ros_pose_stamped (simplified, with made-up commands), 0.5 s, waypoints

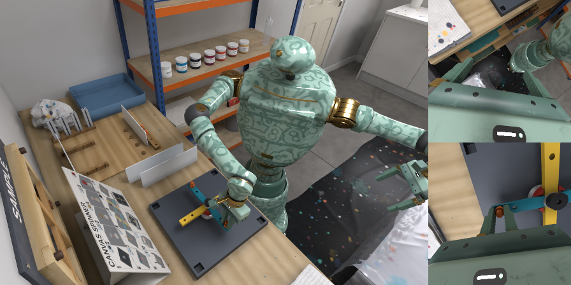R 586 -40 106, 17 -9 -98, -47 -88 0, 19. L 361 411 274, 15 -54 -83, -96 -27 1, 110. Base. Camera 1047 73 934, -68 -26 -68, -40 91 4
right_pose: {position: {x: 0.5865, y: -0.0397, z: 0.1058}, orientation: {x: 0.965, y: -0.241, z: 0.096, w: 0.024}}
right_gripper: {position: 0.0189}
left_pose: {position: {x: 0.3607, y: 0.4113, z: 0.2740}, orientation: {x: 0.763, y: -0.576, z: 0.232, w: 0.181}}
left_gripper: {position: 0.1100}
base: {forward: 0.0000, left: 0.0000, turn_left: 0.000}

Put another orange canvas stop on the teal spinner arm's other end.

right_pose: {position: {x: 0.5865, y: -0.0393, z: 0.1058}, orientation: {x: 0.966, y: -0.241, z: 0.096, w: 0.024}}
right_gripper: {position: 0.0340}
left_pose: {position: {x: 0.3607, y: 0.4112, z: 0.2740}, orientation: {x: 0.763, y: -0.576, z: 0.232, w: 0.181}}
base: {forward: -0.0001, left: 0.0001, turn_left: 0.000}
